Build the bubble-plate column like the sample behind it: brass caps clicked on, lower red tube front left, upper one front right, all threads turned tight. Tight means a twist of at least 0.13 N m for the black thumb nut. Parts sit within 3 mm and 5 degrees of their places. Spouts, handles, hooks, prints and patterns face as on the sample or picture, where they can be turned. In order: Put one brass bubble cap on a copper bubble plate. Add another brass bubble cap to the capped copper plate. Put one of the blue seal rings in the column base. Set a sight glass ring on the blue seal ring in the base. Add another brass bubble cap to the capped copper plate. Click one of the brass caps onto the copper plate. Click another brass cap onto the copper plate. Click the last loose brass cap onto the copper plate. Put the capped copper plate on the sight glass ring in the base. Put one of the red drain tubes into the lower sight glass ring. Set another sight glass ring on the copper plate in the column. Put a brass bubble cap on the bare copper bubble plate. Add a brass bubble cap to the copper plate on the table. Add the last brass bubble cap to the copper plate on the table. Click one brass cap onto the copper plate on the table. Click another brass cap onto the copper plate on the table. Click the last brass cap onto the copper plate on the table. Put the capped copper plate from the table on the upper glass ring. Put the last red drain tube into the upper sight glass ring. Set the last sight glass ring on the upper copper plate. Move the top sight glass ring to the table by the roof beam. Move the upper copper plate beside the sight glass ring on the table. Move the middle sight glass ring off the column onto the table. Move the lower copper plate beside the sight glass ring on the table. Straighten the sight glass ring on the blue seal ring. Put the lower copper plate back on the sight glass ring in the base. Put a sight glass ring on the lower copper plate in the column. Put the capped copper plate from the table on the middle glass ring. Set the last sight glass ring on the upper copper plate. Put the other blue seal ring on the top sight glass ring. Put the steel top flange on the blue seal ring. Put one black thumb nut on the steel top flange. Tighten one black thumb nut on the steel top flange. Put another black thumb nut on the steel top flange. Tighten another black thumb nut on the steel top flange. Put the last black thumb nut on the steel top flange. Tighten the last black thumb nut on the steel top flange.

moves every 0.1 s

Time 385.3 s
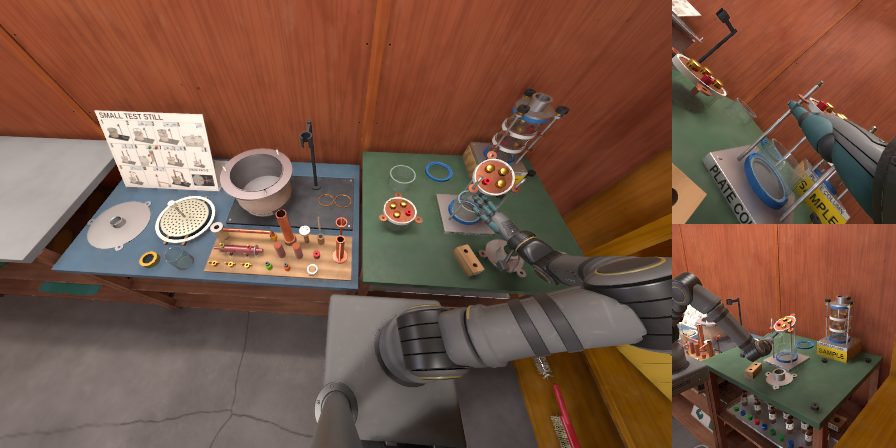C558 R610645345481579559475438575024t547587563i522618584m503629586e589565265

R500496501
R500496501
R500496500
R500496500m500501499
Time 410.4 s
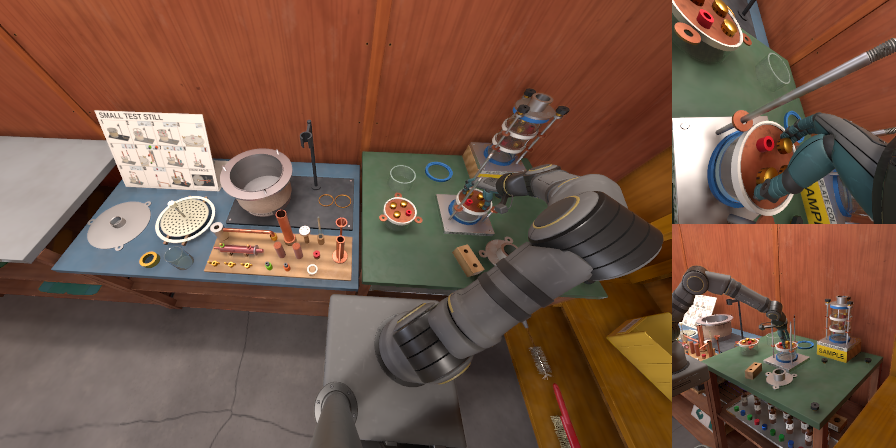C558 R614643365519598508454501589067t513498604i518577606m504579605e578561284

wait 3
Rt500511501i499494501m501495500
Rt500501500i500499500m500499500
Rt500499500i500501500m500501500
Rt500499500i500501500m500501500
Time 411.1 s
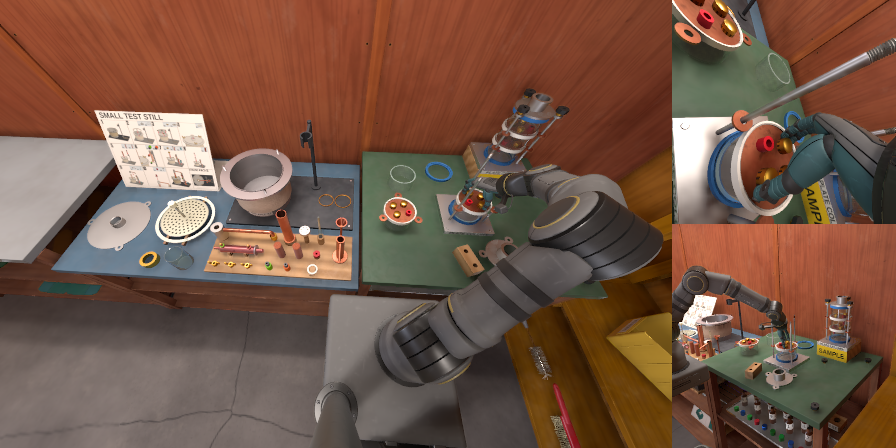C558 R614643365519598508454501589070t513497604i518578606m504580605e578561284

Rt500499500i500502500m500502500
Rt500498500i500503500m500503500
Rt500496500i500504500m500504500
Rt500497500
Rt500499500i500503500
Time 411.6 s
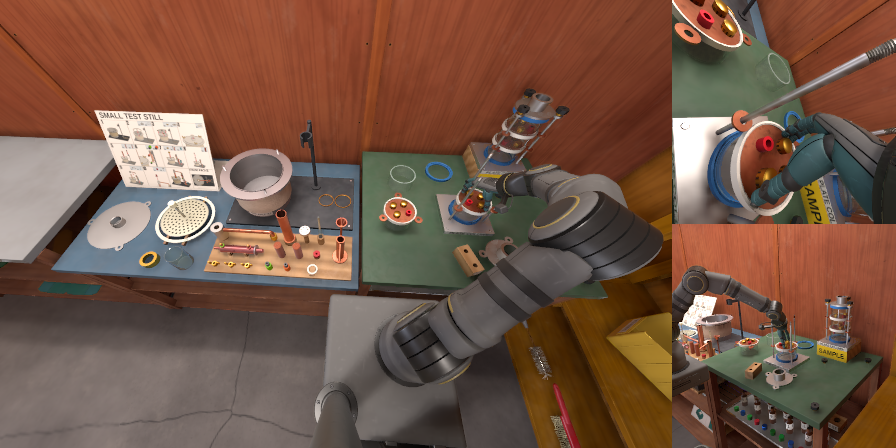C558 R614643365519598508454501589079t513492604i518583606m504584606e578561284

Rt500501500
R500496500
R499488500
R500481500
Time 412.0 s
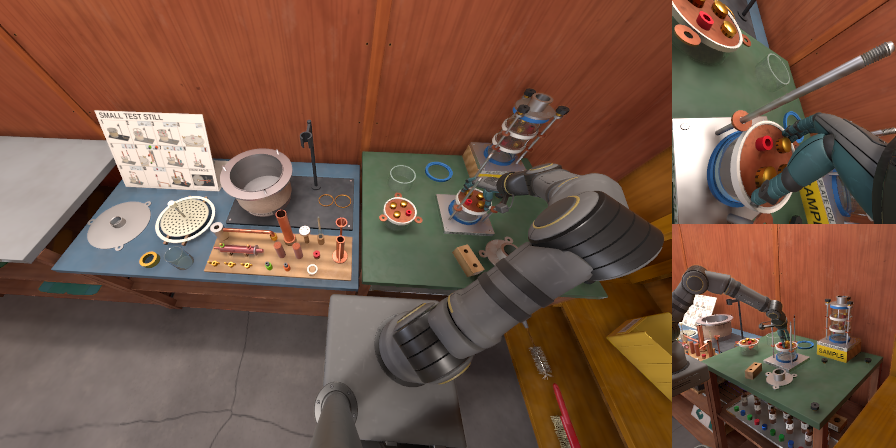C558 R614642365519598508454502589079t513493604i518585606m504585605e577560283

R500480500
R500485500
R500492500
hold
